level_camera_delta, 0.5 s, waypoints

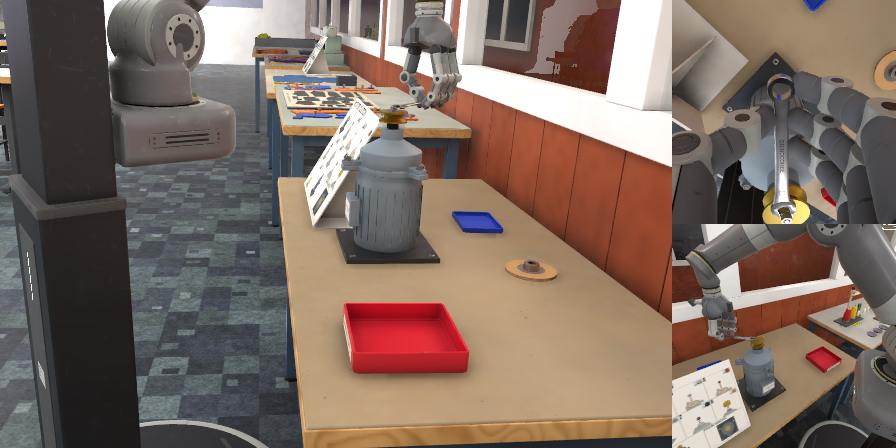R 214 168 1474, 6 100 -5, 75 -8 -66, 7, tips 0 -18 175, 30 14 178, 0 12 178, -30 14 178. Base. Camera 488, 1 31 95, 100 -4 0

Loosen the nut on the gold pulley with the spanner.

R497500493500502501493t500518493i500489496m500491496r500491496 B500500500
